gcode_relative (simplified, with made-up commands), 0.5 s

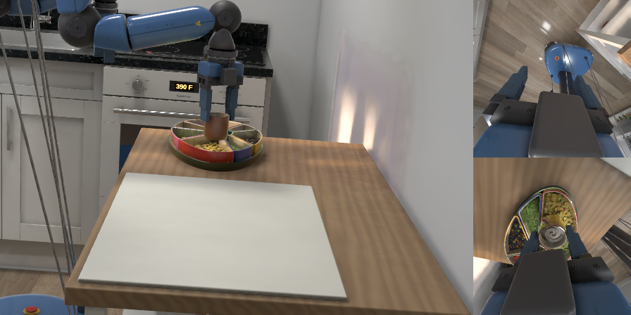R 402 -350 114, 0 -1 -100, -99 -11 0, 55. L 300 235 156, 0 0 -100, 0 -100 0, 94. Base. Camera -347 -1961 505, 43 86 -27, 90 -43 8

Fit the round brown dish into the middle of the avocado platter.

T1 G91 G1 X47.5 Y84.7 Z-1.9 A0.0 B0.0 C0.0 S45.4
